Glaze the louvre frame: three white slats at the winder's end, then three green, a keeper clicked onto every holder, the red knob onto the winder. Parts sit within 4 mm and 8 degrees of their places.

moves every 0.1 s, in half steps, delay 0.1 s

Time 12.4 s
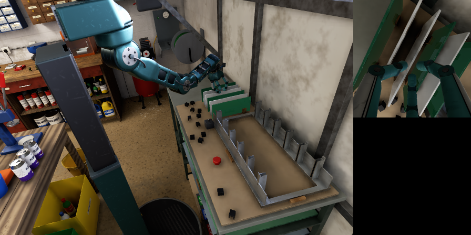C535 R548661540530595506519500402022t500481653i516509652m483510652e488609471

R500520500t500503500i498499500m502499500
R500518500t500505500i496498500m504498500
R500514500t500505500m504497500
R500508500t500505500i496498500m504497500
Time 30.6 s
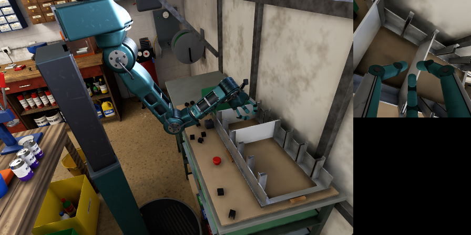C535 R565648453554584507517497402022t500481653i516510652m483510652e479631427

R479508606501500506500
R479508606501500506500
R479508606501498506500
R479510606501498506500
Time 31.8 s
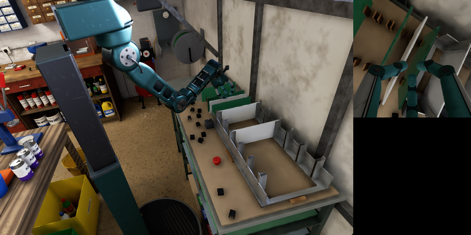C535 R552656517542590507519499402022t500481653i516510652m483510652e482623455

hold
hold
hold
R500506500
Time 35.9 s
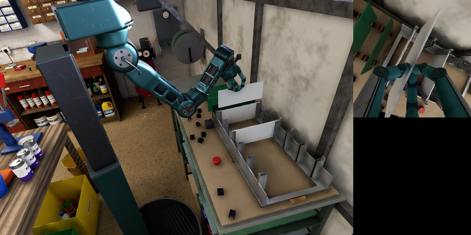C535 R560629477543590508519499402000t500488652i505503649m495503649e492621440

R510514439498500500500
R507516465
R503512484
hold
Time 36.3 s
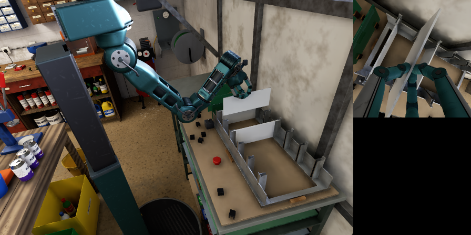C535 R563631463543590507519499402000t500488652i505503649m495503649e493623433

hold
hold
R498506498
R498514498
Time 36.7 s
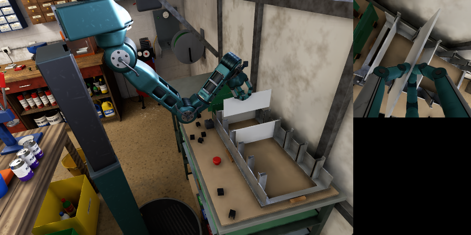C535 R563632462543590507518498402000t500488652i505503649m495503649e492623433

R498522498500502500500
R500526500
R498530502
R498534502
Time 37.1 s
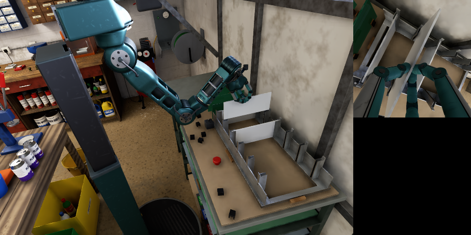C535 R563636462543590506518498402000t500488652i505503649m495503649e490625432

R500540500
R498550498
R498560498
R498566500
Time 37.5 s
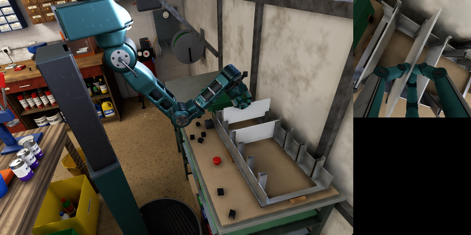C535 R563646462543590506518498402000t500488652i505503649m495503649e485627431

R498562500
R498554500
R500536500
R500524500t500537472i465480462m535480461
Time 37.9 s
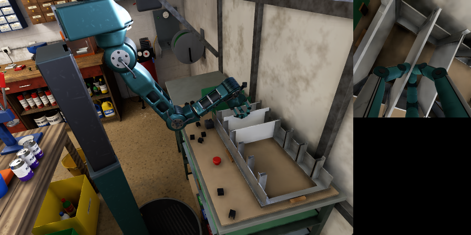C535 R563658462543590506518498402000t500488652i505503649m495503649e480630430

R500512500t500514493i486492490m515492490
R498504500t500499500i500500501m500500501
R498502500t500499500i501500500m499500500
Rt500499499i501501499m499501499
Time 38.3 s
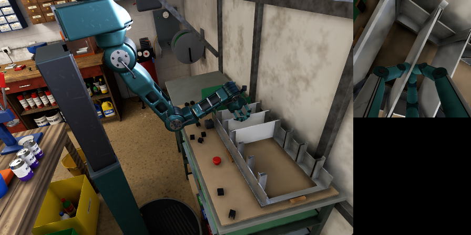C535 R563662462544590506518498402002t500486653i506503650m494503650e479630430

Rt500499499i501501499m499501499
Rt500496499i505503500m495503500
Rt500495500i507504502m492505502
Ri507504502m492505502
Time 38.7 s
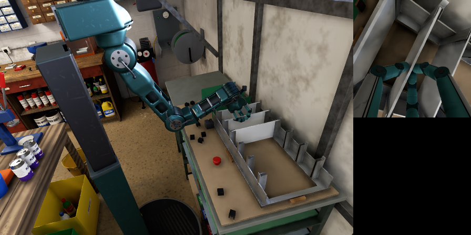C535 R563663462544590506518498402008t500483652i509505650m491505650e479630430

R500494500t500499500
R500484500i503502501
R500468500t500501500
R500450500
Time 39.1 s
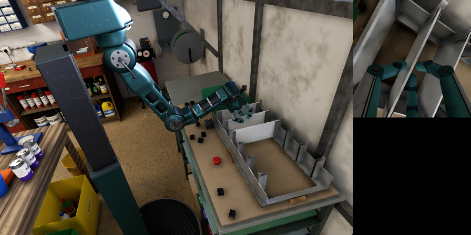C535 R563661462544590506518498402021t500480652i515509652m484509652e479630430

R499446506
R497454514500500498500
R493466533501500496500
R488478561501500494500
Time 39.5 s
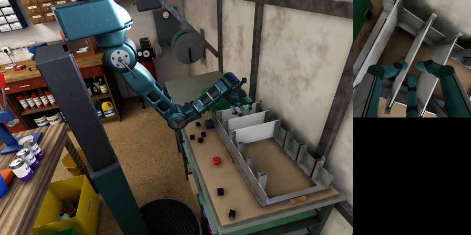C535 R563651463544589506518498402022t500481652i516509652m483510652e482629431

R484492584502498492500
R479500598502498490500
R476504603502500488500
R477504606504500489500
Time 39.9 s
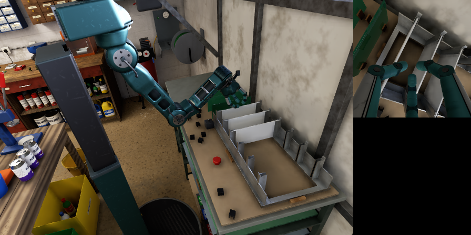C535 R560648479549587508518498402022t500481652i516509652m483510652e480629437

R477506606504500489500
R478508604504498489500
R478508604504498489500
R478508604502498488500
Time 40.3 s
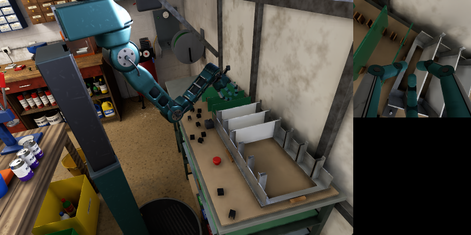C535 R555650502556582509518499402022t500481652i516509652m483510652e476629446

R477508606502500488500
R478510604504500489500
R477510606504498489500
R478510604504498491500
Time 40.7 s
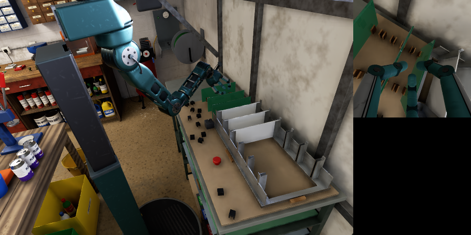C535 R551651525563577511518499402022t500481652i516509652m483510652e474626455

R478512602504498491500
R478514602504498489500
R479516596502500490500
R482516582502500492500
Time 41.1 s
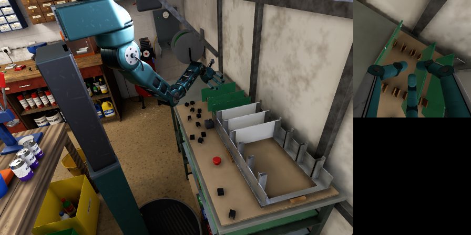C535 R546654547568572513519500402022t500481652i516509652m483510652e473620468

R487518559503498494500
R492520531503498496500
R498514512
hold
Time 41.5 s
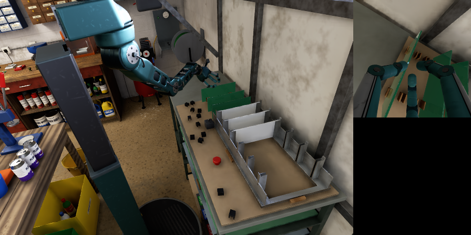C535 R543658560572569514519500402022t500481652i516509652m483510652e473613477

hold
R500502498500500500500
R500502500
hold
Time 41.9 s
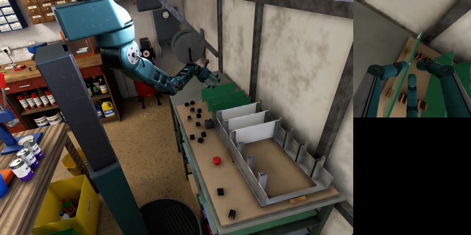C535 R543658561572568514519500402022t500481652i516509652m483510652e473613477

hold
R498504500
R498510500
R498518500
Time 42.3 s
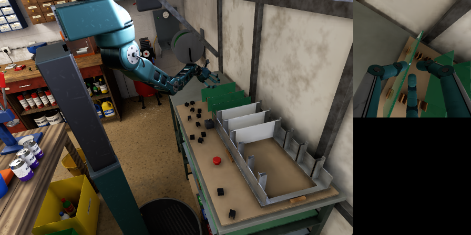C535 R543659561572568514519500402022t500481652i516509652m483510652e473613478

R500520500
R500522500
R500522500t500502500i498499500m502499500
R500518500t500505500i496498500m504498500
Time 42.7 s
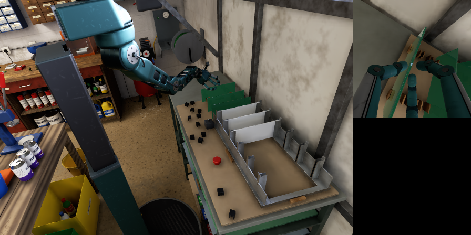C535 R543663561572568514519500402022t500481652i516509652m483510652e474612478

R500512500
R500508500t500505500i496498500m504498500
R500506500t500505500i496498500m504498500
Rt500505500i496498500m504498500
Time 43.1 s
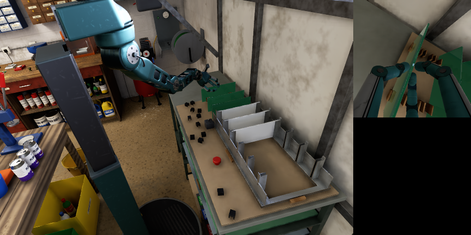C535 R543666561572568514519500402014t500485652i513508652m486508652e474611479

Rt500499500i495497500m502499500
Rt500501499i499499499
Rt500520488i478487483m522487484
Rt500537474i462478461m539477461
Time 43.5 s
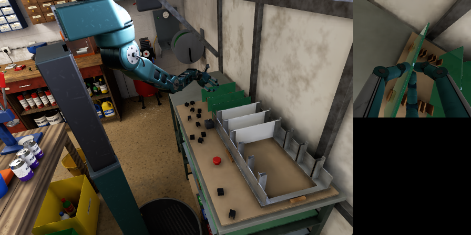C535 R543666561572568514519500402009t500486653i510506653m489506653e474611479

Rt500545459i457475443m543475443
Ri459476447m541476447
Rt500544460i459476444m541476445
hold
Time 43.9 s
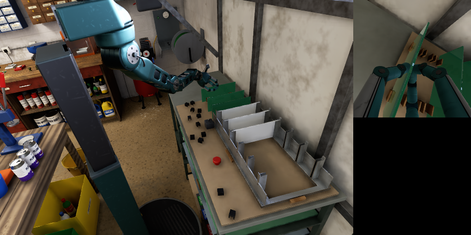C535 R543667561572568514519500402000t500488652i505503649m495503649e474611479

R500490500t500544461
R500478500
R500460500
R500444500
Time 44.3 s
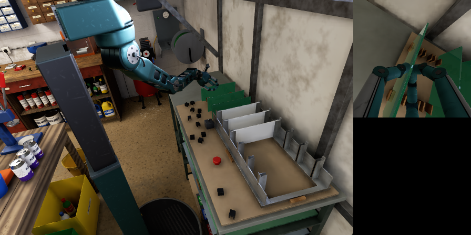C535 R543666560572569514519500402000t500488652i505503649m495503649e474612478

R498426500
R498416498
R501422482
R507436463
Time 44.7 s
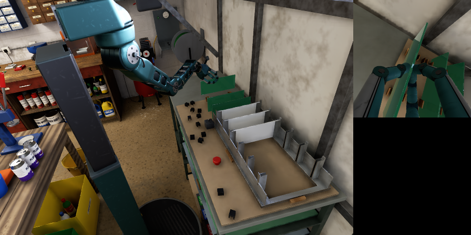C535 R543651560571569514519500402000t500488652i505503649m495503649e473613477

R515450434
R520460408500502498500
R523470394
R521474392
